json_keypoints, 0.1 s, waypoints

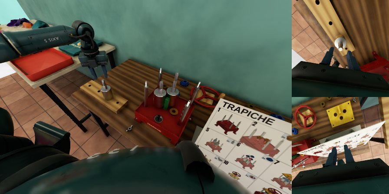R 335 -342 345, 23 -8 -97, -34 -94 0, 24. L 458 402 198, 1 0 -100, 50 -86 1, 42. Base. Head 19 47. Camera 104 27 535, 64 23 -74, 33 -94 0
{"right": {"points": [306.8, -332.8, 461.4, 342.0, -321.9, 345.2, 327.1, -362.9, 345.0]}, "left": {"points": [456.6, 402.0, 318.3, 473.3, 375.0, 198.5, 442.1, 428.5, 198.1]}, "base": [0.0, 0.0, 0.000], "head": [0.340, 0.828]}

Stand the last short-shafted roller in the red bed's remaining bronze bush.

{"right": {"points": [307.9, -332.5, 462.1, 342.0, -322.1, 345.5, 327.0, -363.0, 345.6]}, "left": {"points": [457.5, 402.1, 299.8, 473.9, 375.1, 180.0, 443.3, 428.9, 179.7]}}
